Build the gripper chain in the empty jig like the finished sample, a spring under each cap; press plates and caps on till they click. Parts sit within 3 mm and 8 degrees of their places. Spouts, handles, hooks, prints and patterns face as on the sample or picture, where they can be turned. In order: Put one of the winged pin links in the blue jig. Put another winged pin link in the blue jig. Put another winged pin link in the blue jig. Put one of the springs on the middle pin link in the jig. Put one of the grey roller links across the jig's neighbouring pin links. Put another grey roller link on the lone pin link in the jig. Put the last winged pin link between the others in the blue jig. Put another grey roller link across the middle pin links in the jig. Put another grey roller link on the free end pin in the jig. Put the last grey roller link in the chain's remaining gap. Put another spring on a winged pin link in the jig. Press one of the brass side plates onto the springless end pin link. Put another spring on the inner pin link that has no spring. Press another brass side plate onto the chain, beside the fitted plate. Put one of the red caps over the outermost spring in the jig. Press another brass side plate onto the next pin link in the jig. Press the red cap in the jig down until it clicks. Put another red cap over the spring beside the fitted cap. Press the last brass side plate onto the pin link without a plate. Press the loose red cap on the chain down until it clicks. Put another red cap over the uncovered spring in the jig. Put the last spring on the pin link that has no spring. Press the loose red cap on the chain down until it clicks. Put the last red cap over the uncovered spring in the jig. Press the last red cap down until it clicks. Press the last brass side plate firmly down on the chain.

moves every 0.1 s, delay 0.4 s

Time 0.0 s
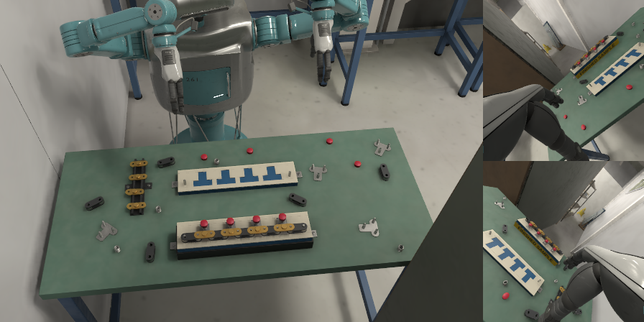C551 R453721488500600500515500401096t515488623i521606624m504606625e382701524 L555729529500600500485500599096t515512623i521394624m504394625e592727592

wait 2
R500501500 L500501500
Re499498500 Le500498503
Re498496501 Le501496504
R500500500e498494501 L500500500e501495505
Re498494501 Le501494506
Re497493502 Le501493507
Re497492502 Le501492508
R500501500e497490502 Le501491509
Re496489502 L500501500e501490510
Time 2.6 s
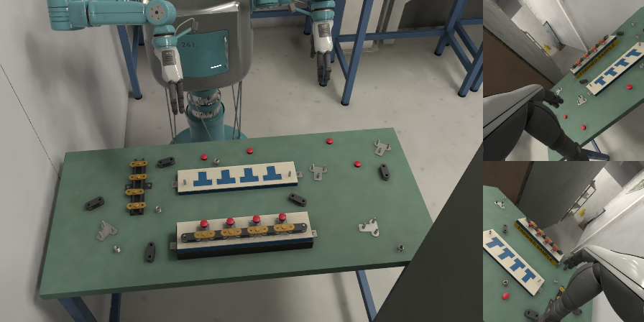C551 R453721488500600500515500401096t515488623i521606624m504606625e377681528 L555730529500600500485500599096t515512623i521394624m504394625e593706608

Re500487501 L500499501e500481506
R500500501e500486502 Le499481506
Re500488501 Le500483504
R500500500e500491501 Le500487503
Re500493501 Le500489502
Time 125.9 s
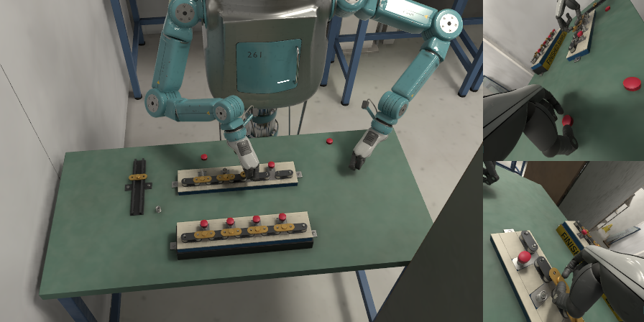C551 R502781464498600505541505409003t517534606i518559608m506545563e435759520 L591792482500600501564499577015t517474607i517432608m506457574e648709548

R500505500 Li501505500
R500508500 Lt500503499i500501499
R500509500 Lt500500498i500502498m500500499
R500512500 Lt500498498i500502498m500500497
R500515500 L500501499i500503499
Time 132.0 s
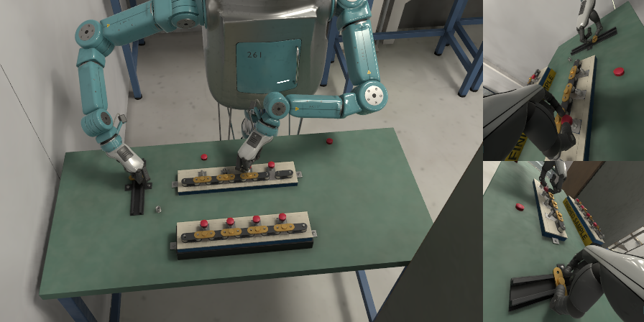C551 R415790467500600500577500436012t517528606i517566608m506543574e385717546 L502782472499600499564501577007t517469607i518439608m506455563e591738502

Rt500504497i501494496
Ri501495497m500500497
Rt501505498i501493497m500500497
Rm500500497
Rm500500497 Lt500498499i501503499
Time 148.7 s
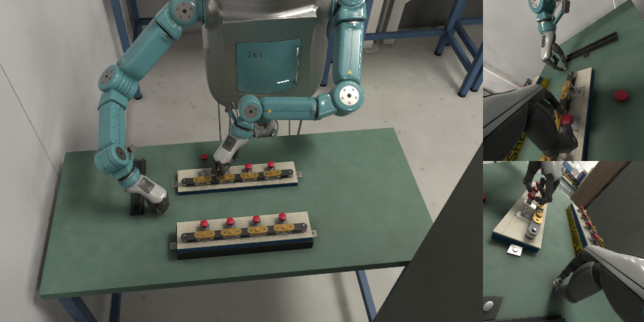C551 R435789439500600500591500458002t515535624i516560625m506544564e403736516 L485783470503600500563498577012t518473607i518435608m506456568e572735498

R504485504 L500494500m500500501
R507480508 L500495500t501495500i501505500
R511476511
R514476512 L499500501500500501500t500495500
R515480513 L499501501500500502500i501505500
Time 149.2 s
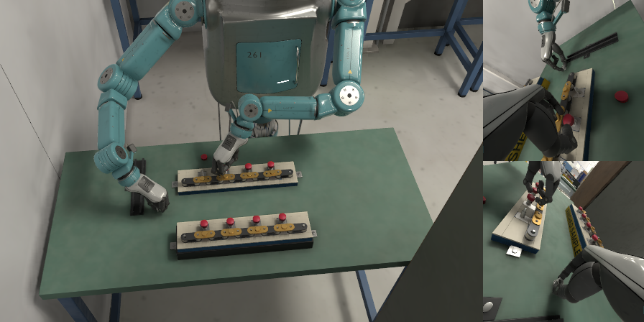C551 R435788439500600500591500458003t515535624i516560625m506545563e403735516 L485782470503600500563498577012t517473607i517434608m506457573e572734498

R515485514 Li500505500
R514491514 L499500500500500501500t500499499i500505500
R514495513 L499502500500500501500t500498500i500505500
R514498513 L499505500t500497500i500505500
R514500514 L500509500t500496500i501505500
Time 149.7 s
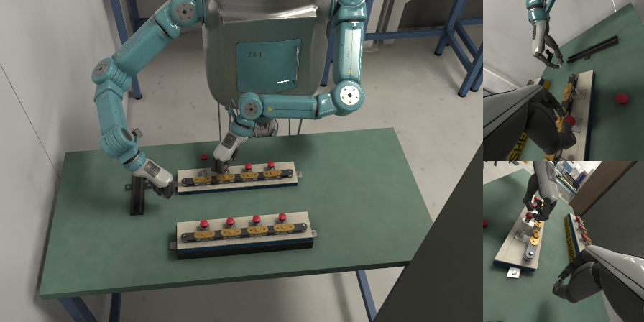C551 R441776444499600499591500458003t515535624i516560625m506545563e398732520 L485781471501600500563499577004t518468607i518439608m506457574e573734497

R514500514 L501513501
R515500513 L501516501t500497500
R515501513 L502515501
R514501512 L502509501t501506502i498488501
R513501512 L503500501t500512502i497482501
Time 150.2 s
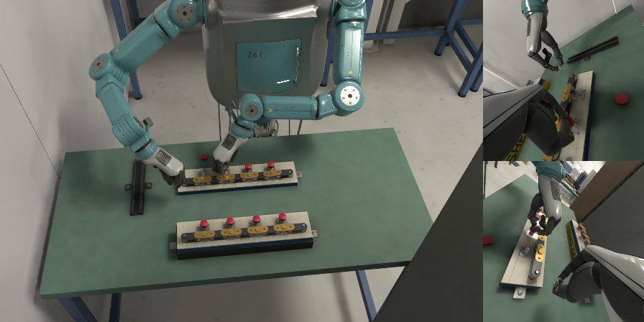C551 R448774452500600500591500458003t515535624i516560625m506545563e396731524 L484782470500600500563501577000t517464606i519447607m506457574e573735498

R514500513 L499495504t501509503i497485502
R515500514 L493496510t500513503i498489501
R514500514 L484500518t500505501i500498501
R514500513 L477505526500501500500t499502499e480504506
R514500513 L473507530e475505508
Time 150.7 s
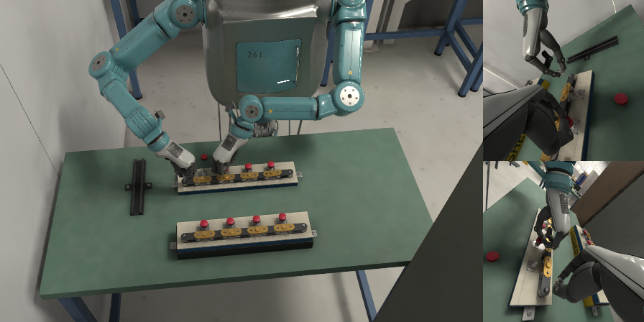C551 R455774459500600500591500458003t515535624i516560625m506545563e395731527 L484783471500600500563500577001t518465604i518440607m506457574e573736498

R513502512 L473508532e474507511
R510504510 L476510529e476510515
R507507507 L480511522e481514518
R505508504 L488510514e488513516
R502506501 L495507506e495508509
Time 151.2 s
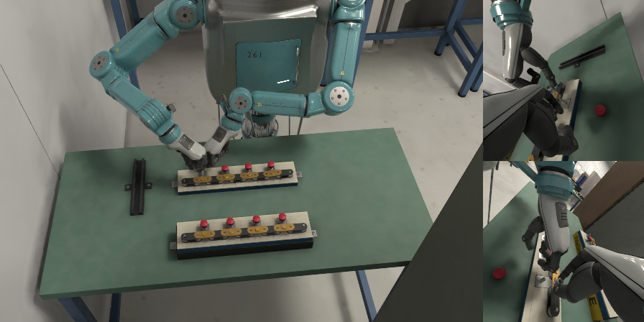C551 R463774466500600500591500458003t515535624i516560625m506545563e395732529 L475784480500600500564500577015t517474606i517432608m506457574e565737501

R500503500 L499504501
R500502500
hold
hold
hold
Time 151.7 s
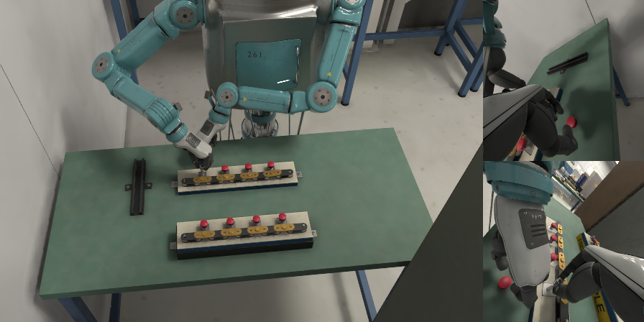C551 R466777469500600500591500458003t515535624i516560625m506545563e396734530 L467788490500600500564500577015t517474606i517432608m506457574e556742508

hold
R499501500499500500500 L499504500
R498501501498500500500 L499507499
R498503501 L499509500
R499504500 L500509500e500507507
R500507500 L500507500e500509509
R500508500 L500505499500499500500t500498501i500503500e500508508
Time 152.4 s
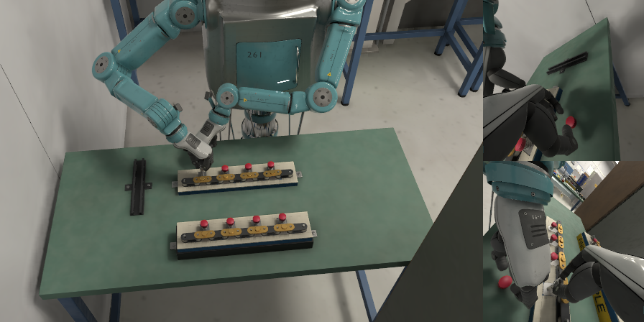C551 R466777469500600499591500458003t515535624i516560625m506545563e396734530 L467789490500600500564500577015t517474606i517432608m506457574e556743508

R500510500 Lt501493501i501506500e500504505
R500511500 L500501500t501491500
R500510500 Lt501496500i501506500
R500507501 Lt500503499i500501499
R500504500 Lt500503499i500503498m500500499
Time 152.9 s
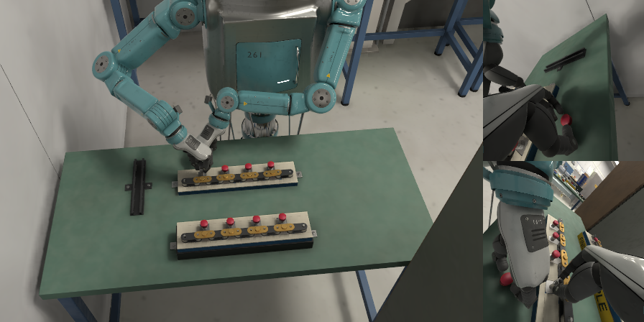C551 R466780469500600498591499458003t515535624i516560625m506545563e396735532 L467793490500600500564500577014t517474606i517432608m506457574e556746511

R500502500 Lt500499498i501504497m500500497
Lt500496498i501505498
Lm500500497
Lt500495498i500506498m500500497
Lm500500497
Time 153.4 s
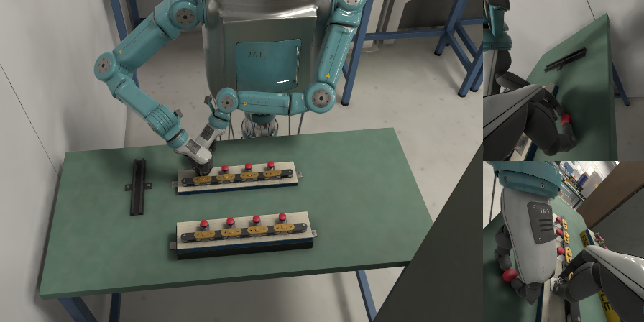C551 R466784469500600498591499458003t515535624i516560625m506545563e397736533 L467793490500600500563500577009t518471606i518438608m506457574e556746512

Li501507497m500500497
Rt501505499i501495499 Lm500500497
Rt499500500i500499500
Rt500499500i500501500 Lm500500497
Rt500498500i500502500
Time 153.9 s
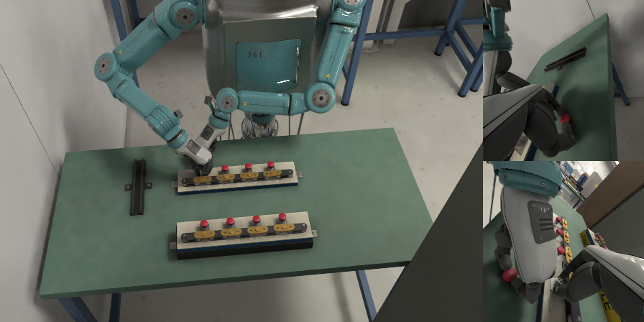C551 R466784469500600498591499458003t515535624i516560625m506545563e397736533 L467793490500600500563500577007t518469606i518438608m506456569e556746512

hold
Rt501497500i500503500 Lm500499498
Rt500497500m500500501
Rt500497500m500500502
Rm500499507
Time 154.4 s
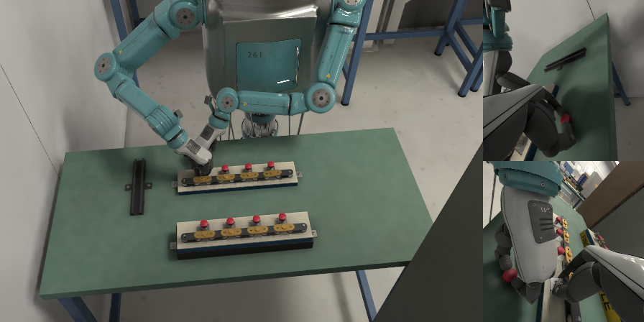C551 R466784469500600498591499458005t515533625i516562626m506545563e397736533 L467793490500600500563500577006t518469606i518438608m506456565e556746512

Ri499500500m500499505
Rm500499507
Rm500500505
Rm500500505
Rm500500502
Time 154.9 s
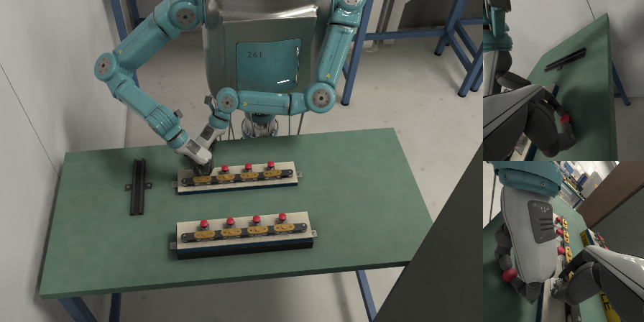C551 R466784469500600498591499458010t515530625i516565626m506544565e397736533 L467793490500600500563500577007t518469606i518438608m506455563e556746512

R500499500m500500502
R500496500
R500491500t500495500i500504500 L500499500
R500486500t500489500i500510500 L500496500
R496480499500502500500t500485500i500515500 L500491496
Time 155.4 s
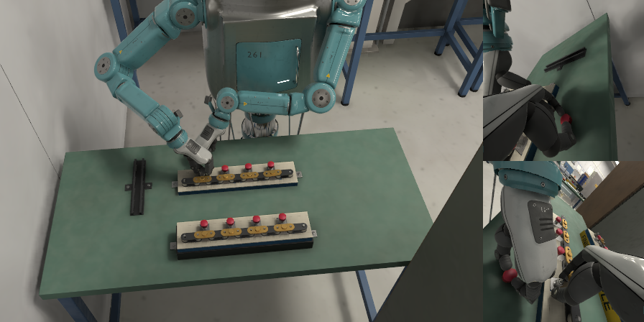C551 R466784469500600498591499458010t515529625i515565626m507543573e397736533 L467793490500600500563500577007t518469606i518438608m506455563e556746512

R489475497500505500500t500482500i500518500 L500485490
R478472495500509500500t500485500i500515500 L499480482
R467473493501514500500 L499476473e498483484
R460477491501517500500 L500476467e499475477
R459482491501518499500 L500479466e499473477
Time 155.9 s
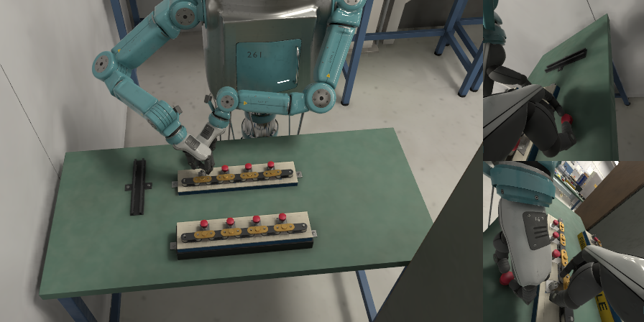C551 R465779469500600498590499457023t515521625i515573626m507543574e396734532 L467792489500600500563500577007t518469606i518438608m506455563e556746511

R459488491501518499500e487475518 L499488470e499475481
R459494491501518500500 L499496477e499482488
R460499491501518500500 L500502485t499499499i501505497e499491494
R463502492500517500500 L500504493m500500502
R470504494500513501500 L500503498
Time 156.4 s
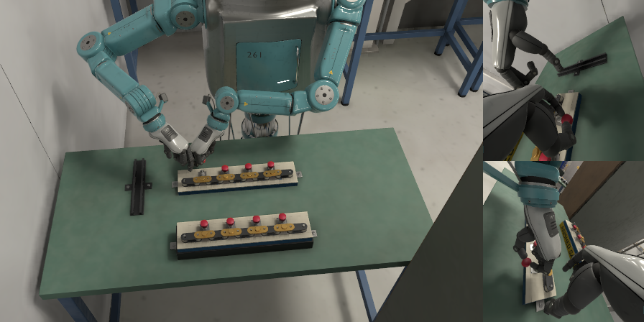C551 R449766465500600499577499436045t515506625i515588626m507543574e386719537 L467781476500600500563500577006t518469606i518439608m506455563e555736502

R479507495500509501500 L500502500
R488508497500506500500 Li501504499m500500502
R495507499
R499503500
R500501500
